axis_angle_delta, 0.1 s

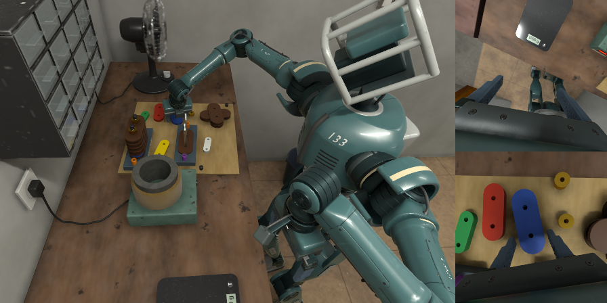R 430 -511 926, 1 -36 -93, -100 -3 0, 64. L 329 248 1178, 0 -1 -100, 0 -100 1, 110. Base. Camera 562 462 1747, -25 -64 -72, -95 30 6

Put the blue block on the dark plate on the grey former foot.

right rotation: 0.00 0.00 -1.00 0.5; gripper: 2.4
left position: 0.0 0.0 0.0
base: 0.0 0.0 0.0
